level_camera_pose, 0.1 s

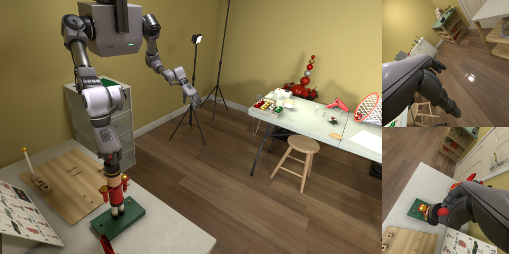R -249 541 658, -22 94 26, 61 34 -72, 19, tips 14 30 124, 22 63 125, 5 65 125, -12 43 56, -28 40 51. L 41 659 1387, 15 99 1, -64 9 76, 96, tips 15 12 123, 26 -105 124, 5 -106 125, -16 -106 122, -40 -102 103. Base. Camera 898, 4 51 86, 100 -7 0
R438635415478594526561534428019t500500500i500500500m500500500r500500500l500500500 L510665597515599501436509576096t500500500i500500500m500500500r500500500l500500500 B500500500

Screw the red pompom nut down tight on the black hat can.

R438636415492594534521535409005t503528489i499488496m500485494r500499501l500499500
